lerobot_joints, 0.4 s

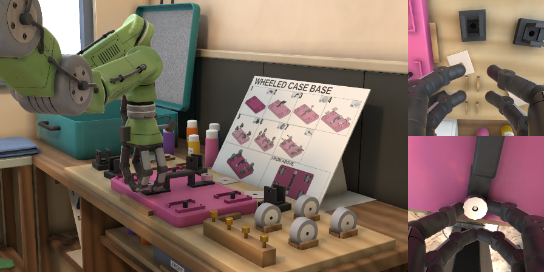R joints -38 -30 73 55 139 120 -104, 369 25 65, 0 0 -100, 19 -98 0, 21, tips 17 -18 147, 18 18 147, -18 6 142, -18 -5 142. L joints 13 2 34 82 105 165 3, 491 291 135, 0 0 -100, -1 100 0, 24, tips 19 20 146, 18 -20 147, -18 -20 147, -18 20 147. Torso joints 771. Base. Camera -167 -1060 404, 53 83 -19, 84 -54 0
{"right_j1.pos": -37.7, "right_j2.pos": -30.4, "right_j3.pos": 72.9, "right_j4.pos": 55.1, "right_j5.pos": 138.8, "right_j6.pos": 120.5, "right_j7.pos": -104.2, "right_grip.pos": 17, "right_thumb_x.pos": 16.9, "right_thumb_y.pos": -18.5, "right_thumb_z.pos": 146.8, "right_index_x.pos": 18.4, "right_index_y.pos": 18.5, "right_index_z.pos": 146.7, "right_middle_x.pos": -18.4, "right_middle_y.pos": 6.1, "right_middle_z.pos": 142.5, "right_ring_x.pos": -18.4, "right_ring_y.pos": -4.7, "right_ring_z.pos": 142.4, "left_j1.pos": 12.8, "left_j2.pos": 1.9, "left_j3.pos": 34.0, "left_j4.pos": 82.5, "left_j5.pos": 105.1, "left_j6.pos": 164.8, "left_j7.pos": 2.7, "left_grip.pos": 19, "left_thumb_x.pos": 18.5, "left_thumb_y.pos": 20.0, "left_thumb_z.pos": 146.4, "left_index_x.pos": 18.4, "left_index_y.pos": -20.3, "left_index_z.pos": 146.7, "left_middle_x.pos": -18.4, "left_middle_y.pos": -19.7, "left_middle_z.pos": 146.6, "left_ring_x.pos": -18.4, "left_ring_y.pos": 20.1, "left_ring_z.pos": 146.5, "t1.pos": 771.5, "forward.pos": 0.0, "left.pos": 0.0, "turn_left.pos": 0.0}

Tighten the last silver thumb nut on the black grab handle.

{"right_j1.pos": -37.7, "right_j2.pos": -30.0, "right_j3.pos": 71.9, "right_j4.pos": 56.0, "right_j5.pos": 138.9, "right_j6.pos": 120.8, "right_j7.pos": -98.1, "right_grip.pos": 3, "right_thumb_x.pos": 18.3, "right_thumb_y.pos": 1.6, "right_thumb_z.pos": 138.6, "right_index_x.pos": 16.4, "right_index_y.pos": -8.1, "right_index_z.pos": 134.7, "right_middle_x.pos": -18.4, "right_middle_y.pos": -5.4, "right_middle_z.pos": 136.5, "right_ring_x.pos": -18.4, "right_ring_y.pos": 6.8, "right_ring_z.pos": 136.3, "left_j1.pos": 12.8, "left_j2.pos": 2.2, "left_j3.pos": 33.7, "left_j4.pos": 82.4, "left_j5.pos": 105.2, "left_j6.pos": 164.6, "left_j7.pos": 2.9, "left_grip.pos": 19, "left_thumb_x.pos": 18.5, "left_thumb_y.pos": 20.7, "left_thumb_z.pos": 146.6, "left_index_x.pos": 18.4, "left_index_y.pos": -20.9, "left_index_z.pos": 146.8, "left_middle_x.pos": -18.4, "left_middle_y.pos": -19.6, "left_middle_z.pos": 146.7, "left_ring_x.pos": -18.4, "left_ring_y.pos": 19.9, "left_ring_z.pos": 146.6, "t1.pos": 771.5, "forward.pos": 0.1, "left.pos": -0.1, "turn_left.pos": 0.0}
